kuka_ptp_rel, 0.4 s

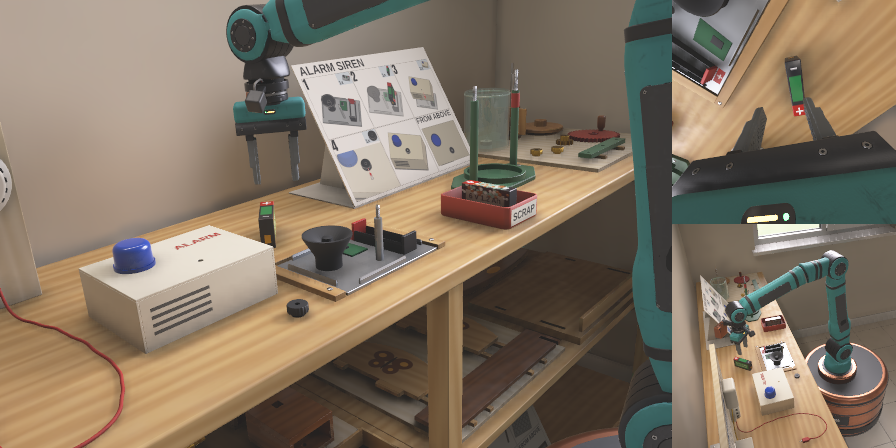R joints 1 3 101 0 75 51, 684 -15 111, 0 -1 -100, 79 61 -1, 52. Camera 84 771 358, 50 -80 -33, -86 -51 -6

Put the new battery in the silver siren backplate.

PTP_REL {A1 -0.31, A2 0.39, A3 -0.50, A4 0.00, A5 0.07, A6 0.66}
